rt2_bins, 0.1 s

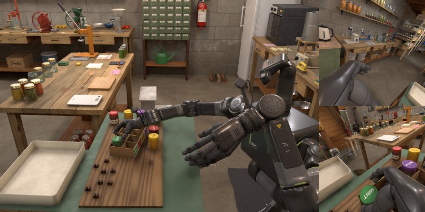R 587 -474 113, 71 9 -70, 13 -99 1, 67, tips 15 6 125, 24 88 125, 7 88 125, -10 41 62, -22 40 57. L 483 171 446, 57 -57 -59, -73 -68 -5, 96, tips 15 12 123, 21 -106 124, 4 -106 125, -13 -107 122, -28 -104 102. Base. Camera 789 739 871, -30 -85 -43, -94 33 0

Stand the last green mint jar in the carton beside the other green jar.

0 120 123 138 128 128 125 75 128 128 128 128 128 128 128 128 128 128 128 129 128 128 128 128 128 128 128 128 128 0 128 128 128 128 128 128 128 128 128 128 128 128 128 128 128 128 128 128
